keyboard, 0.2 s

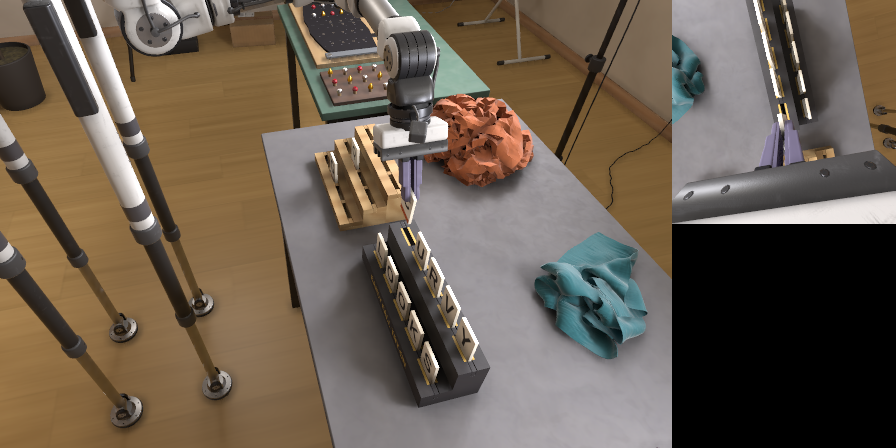R 124 531 584, 7 95 -31, -97 0 -23, 5. Base. Camera 710, 0 72 69, 100 0 0

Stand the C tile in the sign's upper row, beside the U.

> d4 f10 s10 x5
